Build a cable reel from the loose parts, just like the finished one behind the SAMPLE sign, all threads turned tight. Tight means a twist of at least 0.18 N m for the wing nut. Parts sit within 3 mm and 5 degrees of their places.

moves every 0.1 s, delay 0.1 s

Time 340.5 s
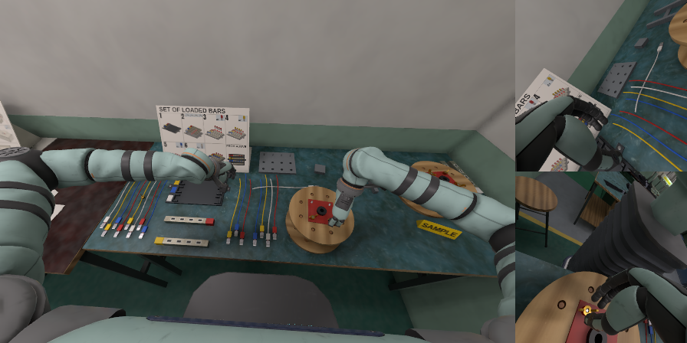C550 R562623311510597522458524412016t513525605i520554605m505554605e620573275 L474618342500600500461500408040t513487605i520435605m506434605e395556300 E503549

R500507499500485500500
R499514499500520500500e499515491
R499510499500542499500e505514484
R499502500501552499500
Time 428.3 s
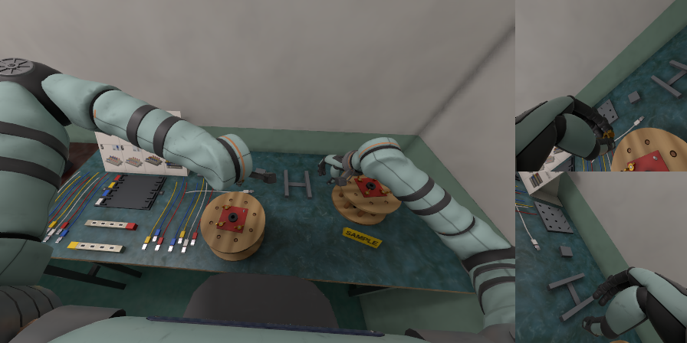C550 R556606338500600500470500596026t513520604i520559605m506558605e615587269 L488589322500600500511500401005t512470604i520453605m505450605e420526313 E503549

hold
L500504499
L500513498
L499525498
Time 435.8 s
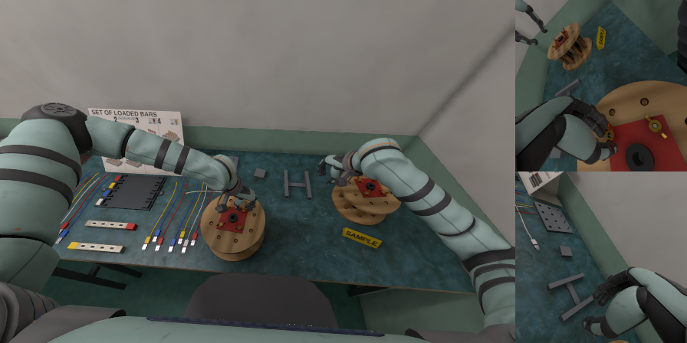C550 R556606338500600500470500596026t513520604i520559605m506558605e615587269 L488628321475597494406474479017t512475604i520445605m505446605e415542313 E503549

L499499497500559499500i500503500
L499499496500559500500
L499499496500559500500i500504499
L498499497500558500500
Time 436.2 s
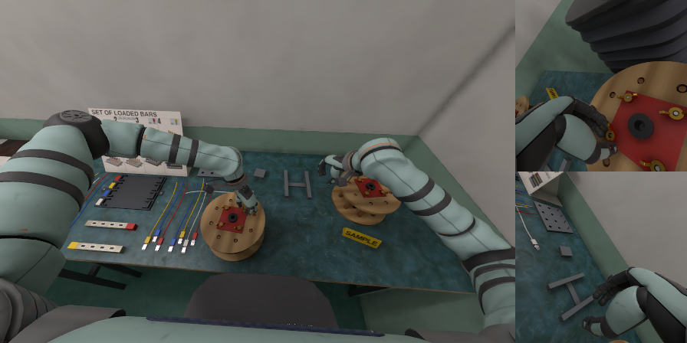C550 R556606338500600500470500596026t513520604i520559605m506558605e615587269 L489628321481597516424475560016t512475604i520446606m505446605e419547314 E503549

L498499498500558500500
L498499497500558500500e524502505
L497499497501553501500i499503499
L498499498501532501500
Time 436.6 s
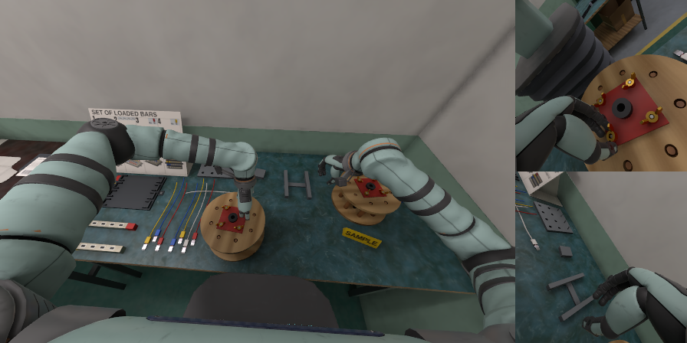C550 R556606338500600500470500596026t513520604i520559605m506558605e615587269 L489629321500597524498476597016t513475605i520447606m505446605e428551316 E503549

L499498499500511500500i499502499
hold
hold
L499495499501478500500
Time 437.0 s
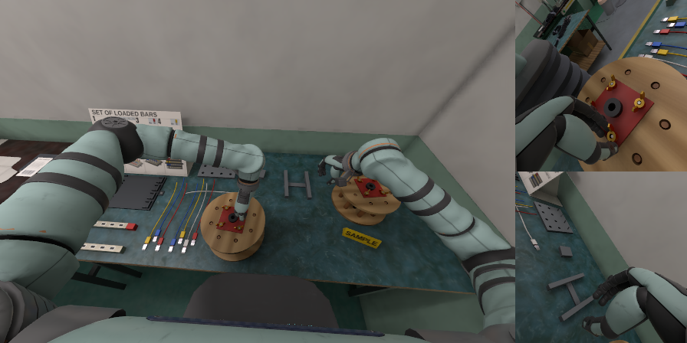C550 R556607338500600500470500596026t513520604i520559605m506558605e615587269 L489629320507597523526476593016t513476605i520447605m505446605e431551317 E503549

L499490500501456501500i500501500
L499488500500447500500
L499489500500445499500i501498501
L499493501500445499500e480487495
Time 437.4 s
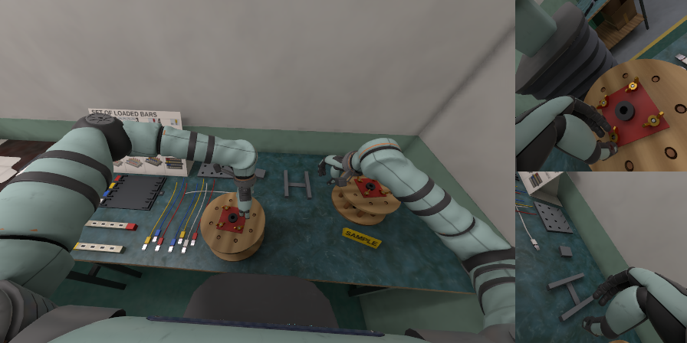C550 R556607338500600500470500596026t513520604i520559605m506558605e615588269 L489626321493597524475475593015t512475605i519448605m505446605e425549316 E503549

L500497502500445500500
L500498501500444500500i500499500
L499499501500444499500
L499499501500444499500
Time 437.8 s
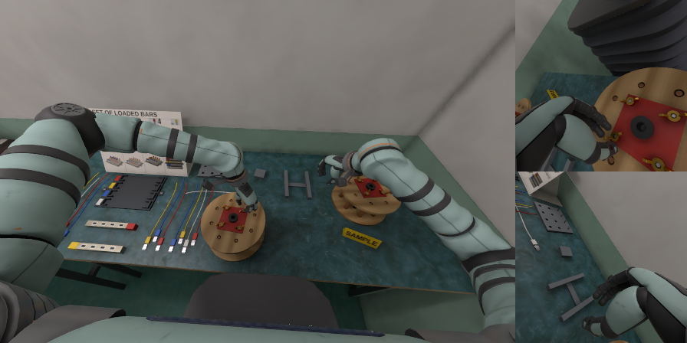C550 R556607338500600500470500596026t513520604i520559605m506558605e615588269 L489624321477597512414474543016t512475605i520447606m505446605e417542313 E503549

L499498500500444499500
L498498500500445499500
L498499500500444499500
L498499501500443500500
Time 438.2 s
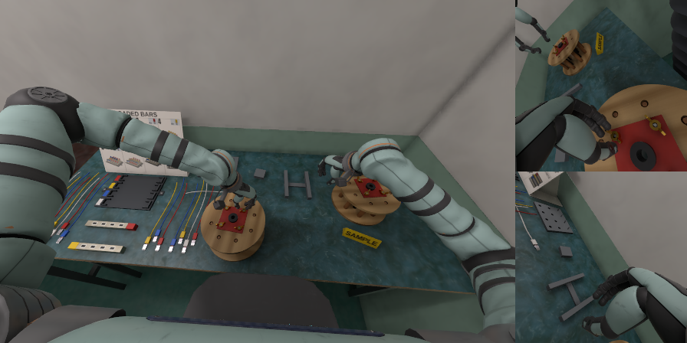C550 R556607338500600500470500596026t513520604i520559605m506558605e615588269 L488624321476597491410475464016t512475605i520446605m505446605e415536312 E503549

L497499500501443500500
L498498500501444500500
L498498499501444500500
L498499498500445500500
